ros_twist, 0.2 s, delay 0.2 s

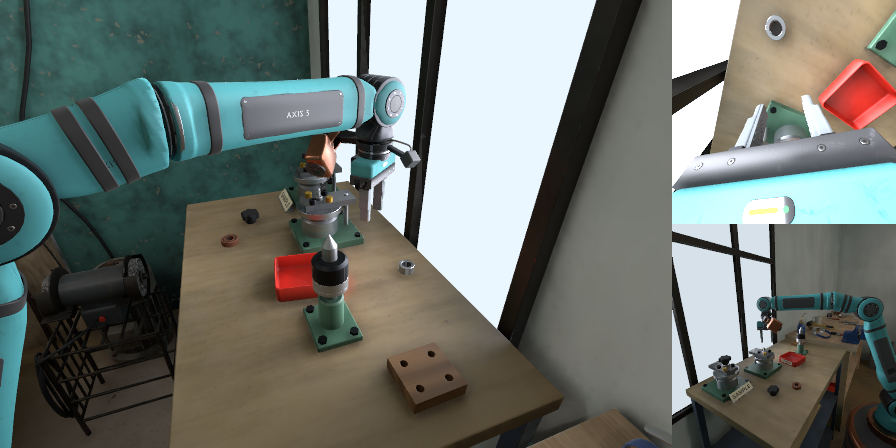R 612 560 102, -1 1 -100, -45 -89 0, 49. Camera 602 -98 437, -9 87 -49, 100 9 -1

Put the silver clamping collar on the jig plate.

twist: {linear: {x: 0.085, y: -0.051, z: -0.111}, angular: {x: -0.02, y: 0.01, z: -0.10}}
gripper: {position: 0.049}
